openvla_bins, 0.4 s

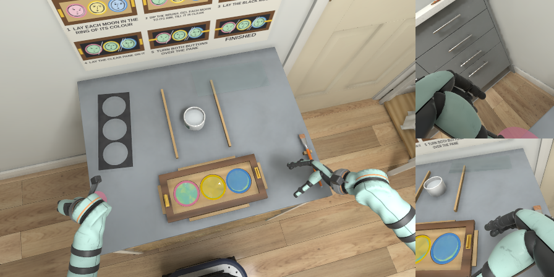R 242 114 869, -78 43 46, 2 -71 70, 81, tips 13 -10 103, 18 89 104, 3 90 105. L -387 190 923, -5 8 100, 99 -10 6, 45, tips 13 0 105, 13 -78 106, 5 -37 62. Base. Camera 980, 6 -36 -93

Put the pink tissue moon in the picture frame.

128 128 128 128 128 128 255 128 128 128 128 128 128 128 128 128 130 130 129 145 174 100 97 128 125 128 128 131 128 128 128 128 128 128 128
